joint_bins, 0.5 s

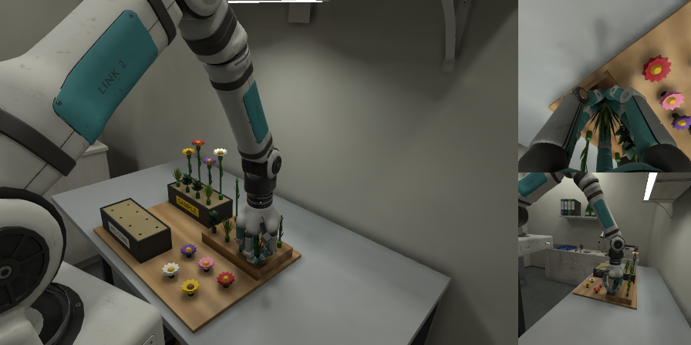R joints 2 44 105 0 31 -74, 576 -17 60, 0 0 -100, 31 95 0, 10, tips 0 -13 148, 14 -4 148, 8 11 148, -7 10 148, -11 -3 148. Torso joints 748. Camera -31 -311 589, 82 40 -41, 46 -89 4

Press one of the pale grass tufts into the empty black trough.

128 120 131 128 133 128 15 128 145 118 109 134 113 114 109 113 140 112 112 147 134 112 128
